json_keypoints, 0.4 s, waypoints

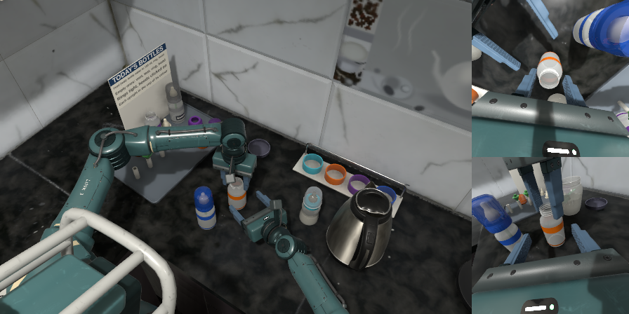R 526 155 83, 24 93 -26, 97 -25 0, 80. L 543 213 107, 1 -1 -100, -41 91 -1, 52. Base. Camera 88 -248 998, 45 45 -77, 69 -72 -2
{"right": {"points": [496.2, 42.9, 114.6, 477.1, 167.6, 82.9, 574.1, 142.2, 83.1]}, "left": {"points": [542.3, 213.8, 227.2, 528.4, 245.9, 106.8, 558.0, 179.9, 107.6]}, "base": [0.0, 0.0, 0.000]}

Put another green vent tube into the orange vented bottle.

{"right": {"points": [505.2, 64.7, 110.1, 486.1, 189.4, 78.4, 583.1, 164.0, 78.5]}, "left": {"points": [538.2, 226.1, 269.8, 525.5, 255.3, 149.7, 552.9, 197.1, 149.9]}, "base": [-0.1, 0.0, 0.000]}
